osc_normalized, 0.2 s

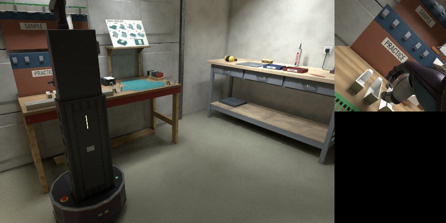R 559 8 848, 48 0 -88, 88 0 48, 30, tips 12 18 105, 20 61 105, 5 60 105, -8 34 56, -18 33 50. Base. Camera -1381 335 1301, 74 -57 -36, -61 -80 1

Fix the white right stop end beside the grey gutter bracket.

[0.030, 0.011, -0.134, 0.000, 0.000, 0.000, 0.25, 0.000, 0.000, 0.000, 0.000, 0.000, 0.000, 0.000, 0.000, 0.000, 0.000, 0.000, 0.000, 0.000, 0.000, 0.000, 0.000, 0.000, 0.000]
